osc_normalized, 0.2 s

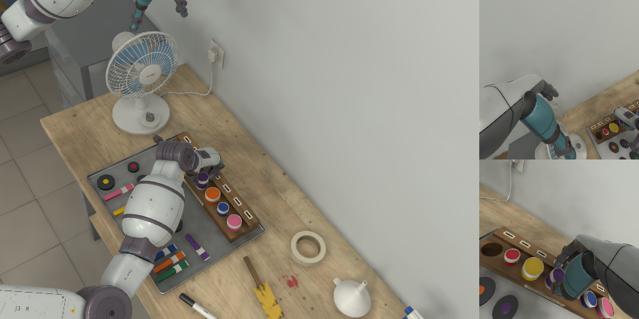R 847 -112 90, 2 2 -100, 100 -2 2, 32, tips 21 32 153, 33 84 155, 8 84 155. L 817 92 581, 0 0 -100, -100 0 0, 119, tips 21 14 152, 30 -130 154, 6 -130 154. Base. Camera 283 -814 1371, 44 43 -79, 79 -60 12

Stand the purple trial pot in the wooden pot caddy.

[0.001, 0.000, -0.071, 0.000, 0.000, 0.000, 0.71, 0.000, 0.000, 0.000, 0.000, 0.000, 0.000, 0.000, 0.000, 0.000, 0.000, 0.000, 0.000, 0.000, 0.000, 0.000, -1.00, 0.000, 0.000, 0.000, 0.000, 0.000, 0.000, 0.000, 0.000, 0.000, 0.000, 0.000, 0.000]
